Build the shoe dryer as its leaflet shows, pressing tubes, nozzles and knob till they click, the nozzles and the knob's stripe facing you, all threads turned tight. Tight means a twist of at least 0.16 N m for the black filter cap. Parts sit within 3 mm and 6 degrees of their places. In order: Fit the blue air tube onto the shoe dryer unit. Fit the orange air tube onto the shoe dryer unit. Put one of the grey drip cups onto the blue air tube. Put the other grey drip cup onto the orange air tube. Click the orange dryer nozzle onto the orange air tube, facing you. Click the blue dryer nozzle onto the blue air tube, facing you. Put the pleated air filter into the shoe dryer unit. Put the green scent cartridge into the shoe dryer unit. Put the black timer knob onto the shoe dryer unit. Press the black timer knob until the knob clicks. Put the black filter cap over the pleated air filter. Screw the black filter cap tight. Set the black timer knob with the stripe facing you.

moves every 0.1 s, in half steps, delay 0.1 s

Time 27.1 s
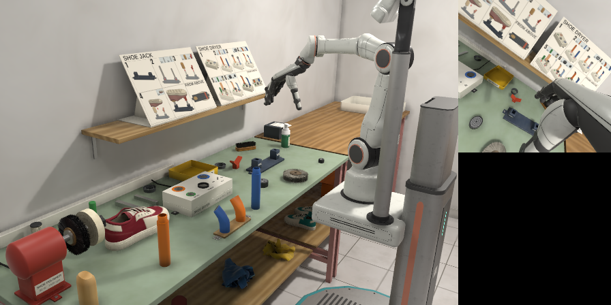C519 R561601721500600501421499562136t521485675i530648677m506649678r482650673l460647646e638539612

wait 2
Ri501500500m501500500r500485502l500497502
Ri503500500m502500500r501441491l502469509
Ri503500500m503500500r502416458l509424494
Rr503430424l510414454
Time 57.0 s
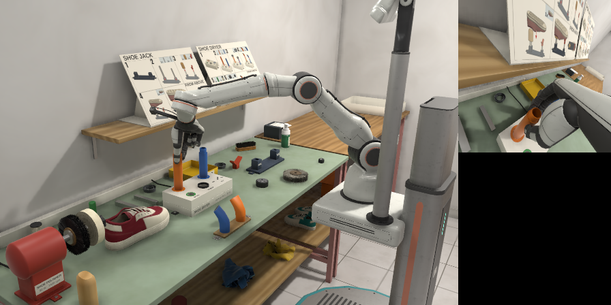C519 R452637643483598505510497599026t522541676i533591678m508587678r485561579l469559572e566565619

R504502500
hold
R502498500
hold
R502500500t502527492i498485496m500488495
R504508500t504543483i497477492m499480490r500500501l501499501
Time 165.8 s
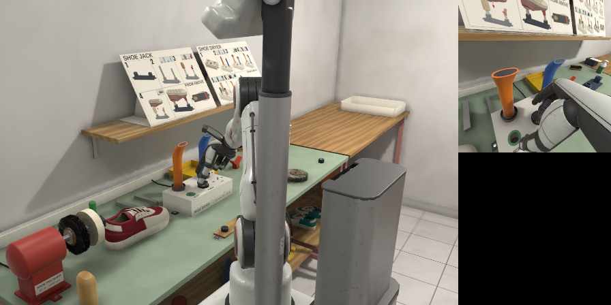C519 R474654641453588498494499600072t521506679i529631681m507569645r486557594l469555585e516553518

Rm501497478
Rm501498490
Ri499500500m501499495
R500496496t500502501i499497501
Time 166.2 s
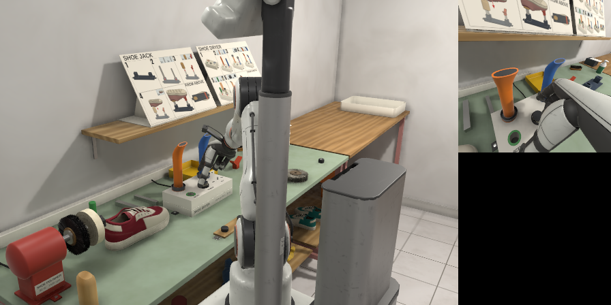C519 R474654641453588498494499600098t522485675i522647677m508562609r486557594l469555585e516553518

R495494488500500498500t500508501i499492501
R489490477t500512501i500488501
R484488467500500496500t500513501i500489500
R481488461i500489500
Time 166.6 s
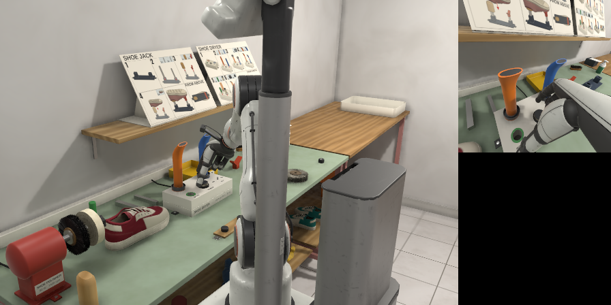C519 R472653638454589498494499600084t522493676i522636678m509562606r486557594l469555585e516552516

R477490458498502498500i500488500
R477490460496502496500i500488500
R474490462t500501498i500488500
R474490462498500498500t500507499i500488500
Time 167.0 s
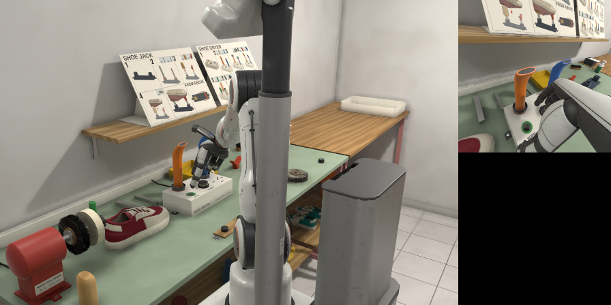C519 R467651629456590498495500600069t522501677i522621678m509562606r486557594l469555585e514548508

R474492462496502496500t500510499i500488500
R472492462t500511500i500488500
R466492462498500496500t500512500i500488500
R460492461498502496500t500512500i500495500
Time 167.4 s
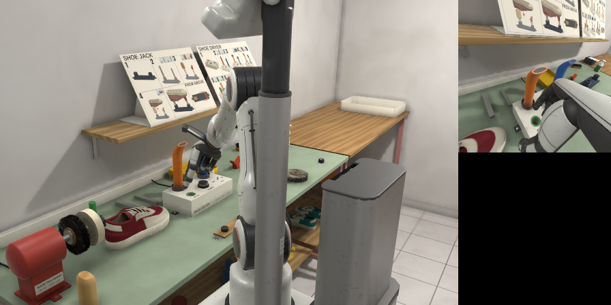C519 R461650621458591497497502600050t522512677i522606678m509561606r486557594l469555585e512545502

R441488458496504496500t500511500i500495500
R423486455496504494500t500511500
R410486466499504492500t500511500
R403492482498504494500t500501500i500497500m500500499l501500499
